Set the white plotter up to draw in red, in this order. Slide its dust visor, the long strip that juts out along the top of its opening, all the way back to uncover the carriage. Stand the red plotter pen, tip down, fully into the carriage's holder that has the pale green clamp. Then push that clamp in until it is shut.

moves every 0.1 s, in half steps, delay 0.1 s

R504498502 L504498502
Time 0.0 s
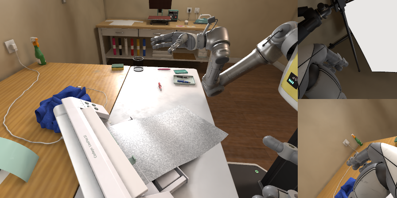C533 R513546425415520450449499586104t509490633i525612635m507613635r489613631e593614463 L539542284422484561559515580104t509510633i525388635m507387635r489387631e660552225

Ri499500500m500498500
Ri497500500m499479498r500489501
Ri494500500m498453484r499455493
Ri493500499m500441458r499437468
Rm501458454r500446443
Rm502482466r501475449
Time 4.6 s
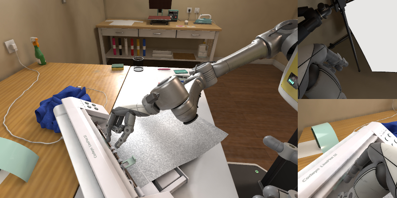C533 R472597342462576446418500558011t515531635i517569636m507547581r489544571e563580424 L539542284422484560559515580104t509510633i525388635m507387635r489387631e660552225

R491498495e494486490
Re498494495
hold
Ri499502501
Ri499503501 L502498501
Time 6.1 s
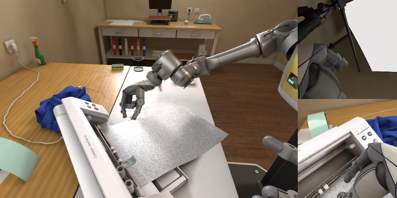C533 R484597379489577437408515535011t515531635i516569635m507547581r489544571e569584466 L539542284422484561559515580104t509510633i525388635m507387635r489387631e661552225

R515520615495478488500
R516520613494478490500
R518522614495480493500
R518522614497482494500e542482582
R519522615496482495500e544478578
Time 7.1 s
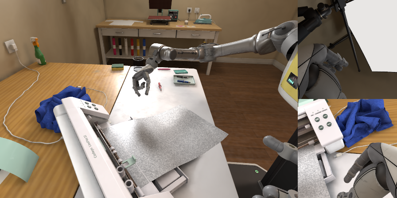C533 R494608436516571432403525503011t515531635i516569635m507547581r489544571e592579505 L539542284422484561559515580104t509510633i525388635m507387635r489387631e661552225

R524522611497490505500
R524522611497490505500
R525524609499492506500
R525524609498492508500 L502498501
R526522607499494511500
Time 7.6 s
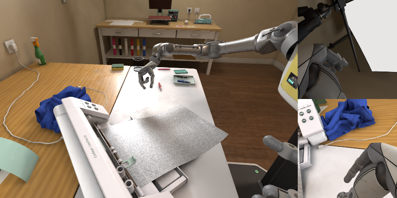C533 R500615465517571432402519495011t515531635i516569635m507547581r489544571e604578514 L539542284422484561559515580104t509510633i525388635m507387635r489387631e661552225

R526522607499496511500
R528522608500496512500
R529522609500496512500
R529522607501498514500
R529524605500498516500
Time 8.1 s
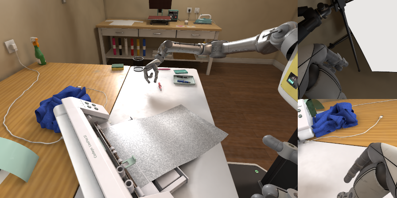C533 R507621493511572432401508492011t515531635i516569635m507547581r489544571e613579518 L539542284422484561559515580104t509510633i525388635m507387635r489387631e661552225

R526520590501498514500
R519514565501498510500
R510508535
R505502512
hold
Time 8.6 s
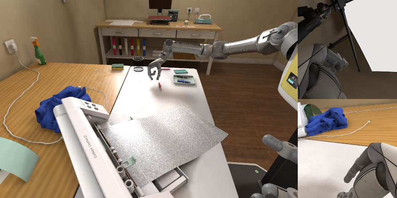C533 R511624508506573432400500491011t515531635i516569635m507547581r489544571e615580519 L539542284422484561559515580104t509510633i525388635m507387635r489387631e660552225

hold
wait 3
R503496499
hold
hold
R519506499e519498508
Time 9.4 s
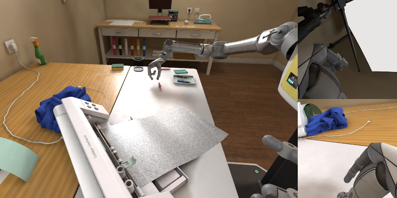C533 R511624508507573432400500491011t515531635i516569635m507547581r489544571e615580519 L539542284422484561559515580104t509510633i525388635m507387635r489387631e661552225

R536516497
R541530495
R532536495
R519532494
R507520495t500503500
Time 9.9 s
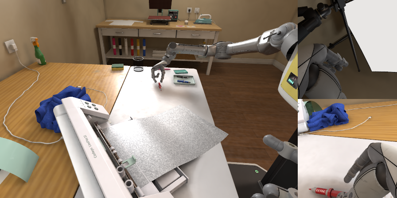C533 R518630507506574433400500491011t515531635i516569635m507547581r489544571e622582521 L539542284422484561559515580104t509510633i525388635m507387635r489387631e661552225

R502508496t501506500i500497501
R501504498
Rt501506500i501496500
Rt501505500i501493500
Rt501505500i501493500
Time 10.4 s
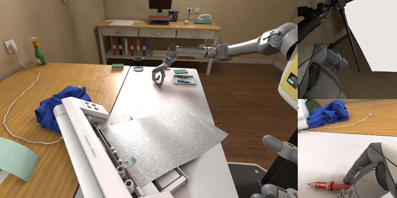C533 R519633507507573432400500491002t516538635i517566636m507547581r489544571e623583520 L539542284422484561559515580104t509510633i525388635m507387635r489387631e660552225

Ri500496500
Rt501506498i501495498m500500499r500500499
R503498499t501512496i502490496m500500496r500500497
R503494499t501515494i502486494
R500472496501498503500t501514494m500500496r500500497
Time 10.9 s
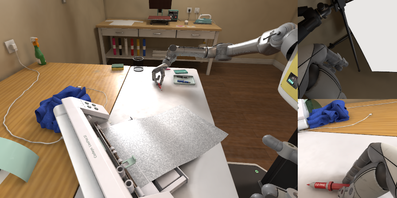C533 R519633507507573432400500491000t517540635i517563636m507547578r489544570e623583520 L539542284422484561559515580104t509510633i525388635m507387635r489387631e660552225

R498450487502496505500t501515495i502484495m500500497r500500497
R490436460506490510500t501515495m500500497r500500497
R481438430509484516500t501515495m500500497r500500497
R474448406511478522500t501516495m500500497r500501497
R470458397511476526500t501516495m500500497r500501497e474506488
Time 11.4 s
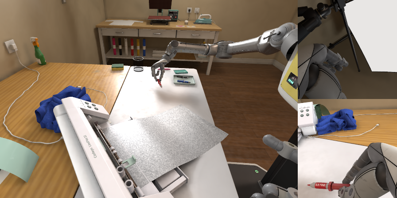C533 R515621497506578437402492482000t517540634i517562636m507548574r489544565e623581521 L539542284422484560559515580104t509510633i525388635m507387635r489387631e660552225

R470466392511474526500t501515495m500500497r500501497e470508484
R473468394511474526500t501515495m500500497r500501497
R473466394511476526500t501515495m500500497
R476466394512476527500t501515495m500501497r500501499
R478468395512476527500t501515495i503485494r500501499
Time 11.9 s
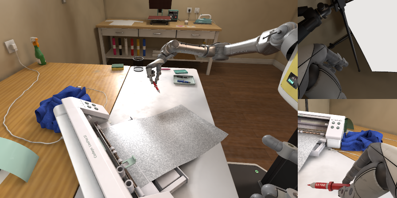C533 R508613472501584446412475460000t517540635i517563636m507548570r489546561e616583517 L539542284422484560559515580104t509510633i525388635m507387635r489387631e660552225

R478468395511476526500t501515495
R478468395511476526500t501515495
R478468395512476529500t501515495
R480468394512476529500t501515495
R481466392512476527500t501515495
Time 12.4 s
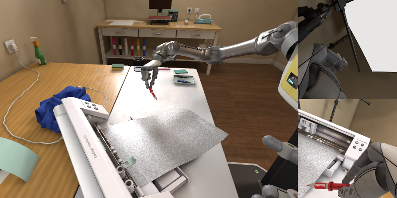C533 R501605444491589455431462439000t517540635i518562636m507549568r489546560e603586509 L539542284422484560559515580104t509510633i525388635m507387635r489387631e660552225

R483466393511476526500t501515495
R485468394511476526500t502515495
R485468394512476529500t502515495
R485468394512476529500t502515495
R487468395512476527500t502515495
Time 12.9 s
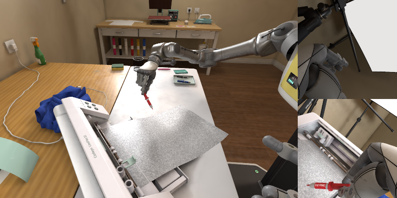C533 R494597413476590463460456420000t517540635i518562636m507549568r489546560e586585494 L539542284422484560559515580104t509510633i525388635m507387635r489387631e661552225

R488468396512478527500t502515495
R488468396512478529500t502515495
R491468395512476529500t502515495
R491468395512476527500t502515495
R491468395512478527500t502515495
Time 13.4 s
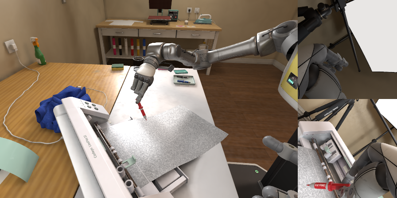C533 R490589385462586466489460409000t517540635i518562636m507549568r489546560e571581477 L539542284422484560559515580104t509510633i525388635m507387635r489387631e661552225

R494470394512478527500t502515495
R496470395512478529500
R496468395512478529500
R496468395512478527500
R496468395512478527500
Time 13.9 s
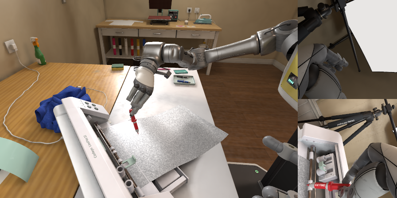C533 R487581357449579467517472406000t517540635i518562636m507549568r489546560e560572457 L539542284422484560559515580104t509510633i525388635m507387635r489387631e660552225

R497470396512478527500
R495474400512480527500
R493484408512482525500
R487510436508488515500
R484534466
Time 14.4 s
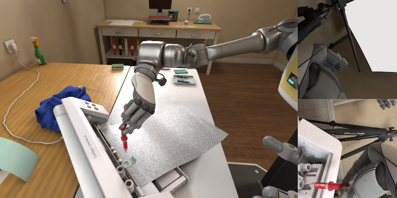C533 R484576333439571466538488408000t517540635i518562636m507549568r489546560e555563439 L539542284422484560559515580104t509510633i525388635m507387635r489387631e660552225

R489538492499500502500
R497526501
hold
R504502502
hold
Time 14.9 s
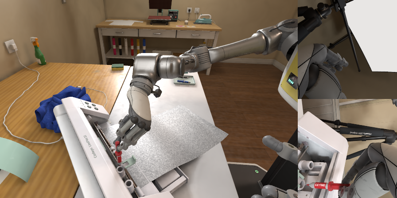C533 R481583328437570465540490409000t517540635i518562636m507549568r489547560e556564433 L539542284422484560559515580104t509510633i525388635m507387635r489387631e660552225

hold
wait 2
R502496505
R503496506
hold
hold
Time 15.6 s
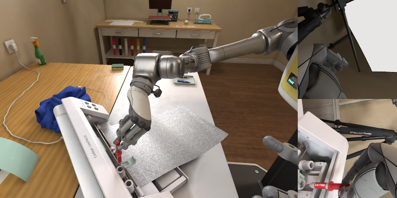C533 R481583328437570465540490409000t517540635i518562636m507549568r489546560e556564434 L539542284422484560559515580104t509510633i525388635m507387635r489387631e660552225

hold
R500514500
R497532496501500498500
R498544499
R502546501
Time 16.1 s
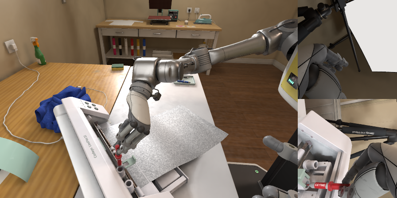C533 R481589328438571466540490409000t517540635i518562636m507549568r489547560e557567432 L539542284422484560559515580104t509510633i525388635m507387635r489387631e660552225

R504546502500500500500
R504544502
R502536501
R502528501
R504514502
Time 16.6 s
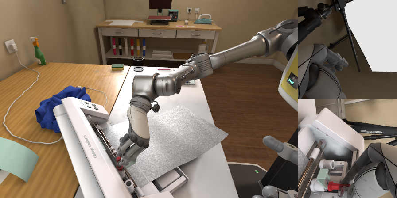C533 R481600328438571466540490409000t517540635i518562636m507549568r489547560e559572431 L539542284422484560559515580104t509510633i525388635m507387635r489387631e660552225

hold
hold
hold
Rt502508498i501493498
R502496501t500501500i500499500
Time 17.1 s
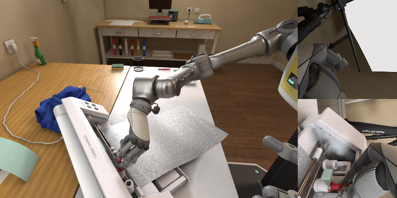C533 R481600328438571466540490409000t517540635i518563636m507549568r489546560e559573431 L539542284422484560559515580104t509510633i525388635m507387635r489387631e660552225

Rt500499500i500501500
R505496503
R516490509t500499499i500501499
R530486516
R553486524t499495500i499505500m500500501r500500501
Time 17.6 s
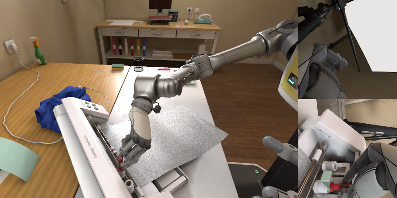C533 R483599328438571466540490409002t516538634i518565636m507549568r489547560e559573432 L539542284422484561559515580104t509510633i525388635m507387635r489387631e660552225

R572490528t499493500i499506500m500500502r500498505e511526559
R571504525i499504500m500498508r500497507
R558520518m500499505r500497507
R527528505t500499500m500499507r500499506
R498526492m500500506r500500504
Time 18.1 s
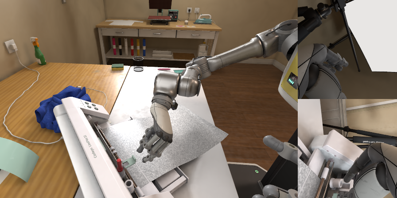C533 R498601334438571466539490409011t515532634i517570635m507547574r489543567e562581445 L539542284422484561559515580104t509510633i525388635m507387635r489387631e660552225

R483516486r500500503
R479504484
R478496486m500500501r500500501
R480496487
R485498490
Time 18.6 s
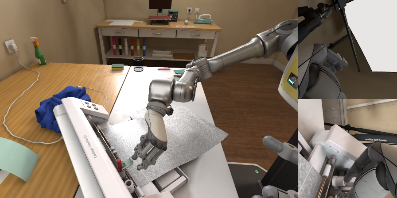C533 R492604330438571466540490409011t515532634i517570635m507547579r489543571e561579439 L539542284422484560559515580104t509510633i525388635m507387635r489387631e660552225

R490498493
hold
Rt500501500
R498498499
hold
R500498500
R510496507
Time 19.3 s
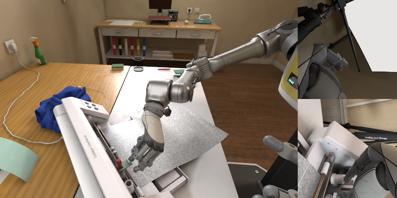C533 R491604329438571466539490408011t515532634i517570635m507547580r489543571e561579438 L539542284422484560559515580104t509510633i525388635m507387635r489387631e660552225

R524490518t500498500i500502500
R539468533t499494500i499505500
R548442542t498491500i499509500
R547420544t498489500i499511500
R542410541t498489500i500511500
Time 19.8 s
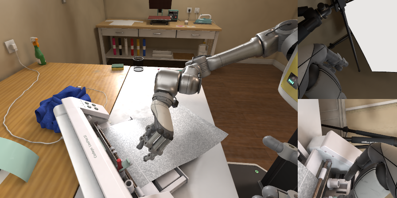C533 R500593336438570466539490409023t514524634i516578635m507547580r489543571e562579449 L539542284422484561559515580104t509510633i525388635m507387635r489387631e660552225

R530422532t498489500i500511500
R520444522t498491500i500509500
R511470513
R506488506
hold
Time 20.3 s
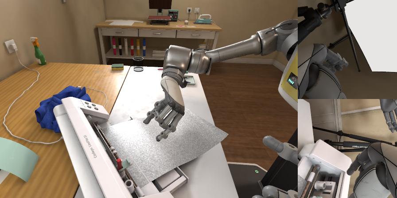C533 R504581341438571466540490409041t512511634i516591635m507547580r489543571e560574454 L539542284422484561559515580104t509510633i525388635m507387635r489387631e660552225

hold
hold
hold
hold
hold
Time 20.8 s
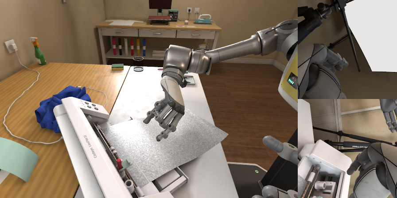C533 R504581341438571466540490409042t512511634i516591635m507547580r489543571e560574454 L539542284422484561559515580104t509510633i525388635m507387635r489387631e660552225

hold
hold
hold
hold
hold
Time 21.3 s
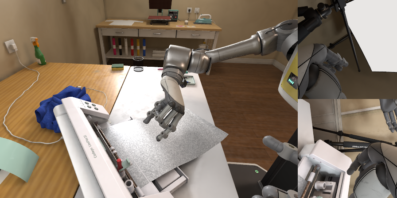C533 R504581341438571466540490409042t512511634i516591635m507547580r489543571e560574454 L539542284422484561559515580104t509510633i525388635m507387635r489387631e660552225

done
